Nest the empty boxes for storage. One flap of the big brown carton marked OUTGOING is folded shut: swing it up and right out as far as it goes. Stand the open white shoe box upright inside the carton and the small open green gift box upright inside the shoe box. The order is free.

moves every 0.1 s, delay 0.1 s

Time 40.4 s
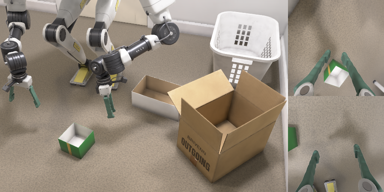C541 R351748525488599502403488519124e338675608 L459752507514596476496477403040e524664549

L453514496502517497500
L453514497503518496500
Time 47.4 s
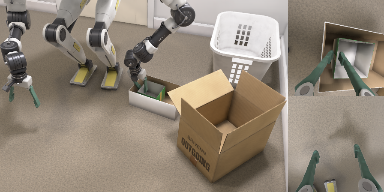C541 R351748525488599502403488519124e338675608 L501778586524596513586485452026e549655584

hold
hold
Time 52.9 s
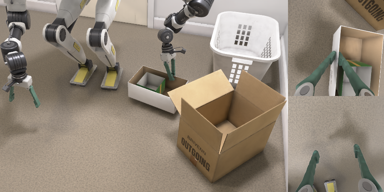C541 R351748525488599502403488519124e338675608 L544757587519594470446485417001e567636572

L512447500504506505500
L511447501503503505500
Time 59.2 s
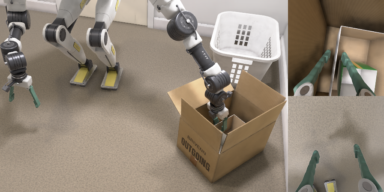C541 R351748525488599502403488519124e338675608 L599772508527595517555500416040e541644530

hold
L502495495e513494508
L501492498e527488515
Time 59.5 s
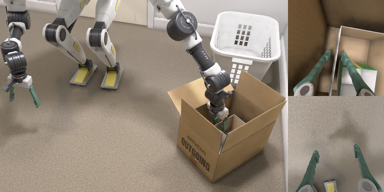C541 R351748525488599502403488519124e338675608 L599772508527595517555500416040e541644529

L500490502e528485515
L497489507e527484516
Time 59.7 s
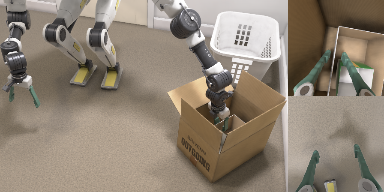C541 R351748525488599502403488519124e338675608 L600770506528595517554499416040e546642532

L499480504e531481519
L500471500e532478520
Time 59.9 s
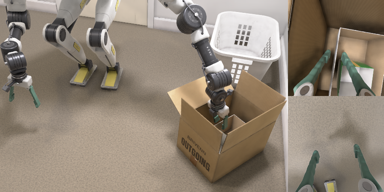C541 R351748525488599502403488519124e338675608 L599768508528594517555499416040e553638536

L501466499
L500459499499500503500
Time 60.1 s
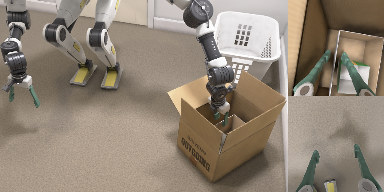C541 R351748525488599502403488519124e338675608 L599762508528594517555499416040e560633541

L498452501498500506500
L497448503495500509500
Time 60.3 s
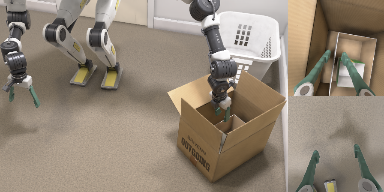C541 R351748525488599502403488519124e338675608 L599753508527595517554499416040e567626545

L494449505493500512500
L491454508493500512500
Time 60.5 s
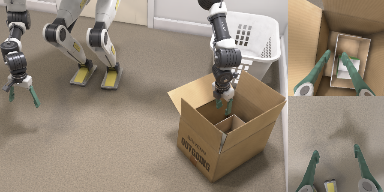C541 R352748525488599502403488519124e338675608 L599742508521597513554499416040e575614550

L487459511493500512540
L483462517494500511540
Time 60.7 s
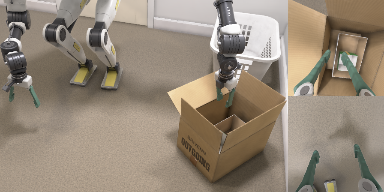C541 R351748525488599502403488519124e338675608 L597731510513599508554499416040e581600554

L479462525496500508540
L476465531497500505540e496432494
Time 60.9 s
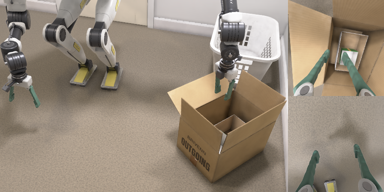C541 R351748525488599502403488519124e338675608 L593723514506600503554499416051e583584555

L476468535499500504540e493444497
L478471537499500503540e492453501
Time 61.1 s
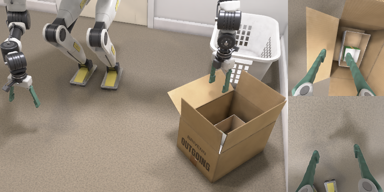C541 R351748525488599502403488519124e338675608 L588715521503600501554499416079e582569553

L478474537499500502531e491459502
L482480530e492470501
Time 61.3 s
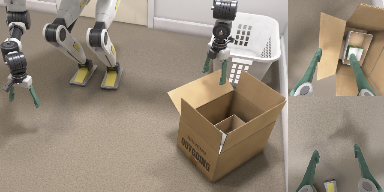C541 R351748525488599502403488519124e338675608 L583708529502600501554500416107e580558553

L488487521
L493493511500500501500
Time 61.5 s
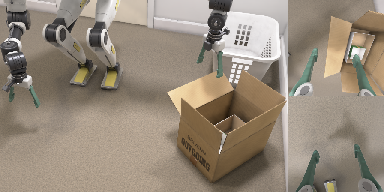C541 R351748525488599502403488519124e338675608 L579703536501600500554499416124e578551553

L498497504
L500500501500500501500
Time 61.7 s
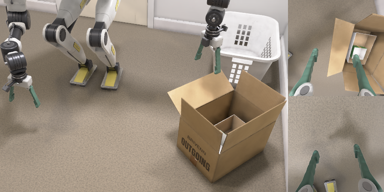C541 R351748525488599502403488519124e338675608 L577701539501600500554499416124e578548554

hold
hold
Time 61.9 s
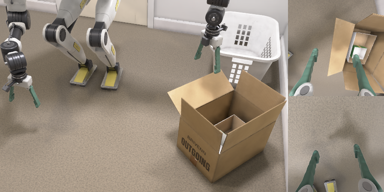C541 R351748525488599502403488519124e338675608 L577701539500600500554500416124e578548554

hold
hold
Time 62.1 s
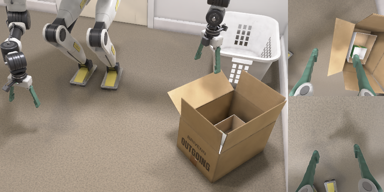C541 R351748525488599502403488519124e338675608 L577701539500600500555500416124e578548554

hold
hold
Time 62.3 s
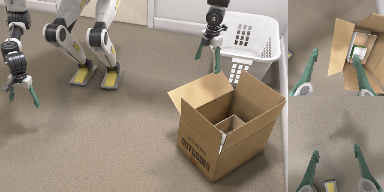C541 R351748525488599502403488519124e338675608 L577701539500600500554500416124e578548554

hold
hold
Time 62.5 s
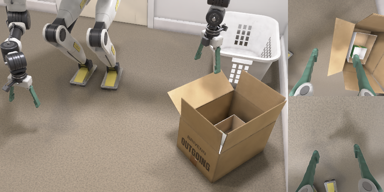C541 R351748525488599502403488519124e338675608 L577701539500600500554500416124e578548554

hold
hold
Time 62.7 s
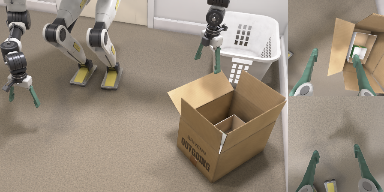C541 R351748525488599502403488519124e338675608 L577701539500600500554500416124e578548554

done
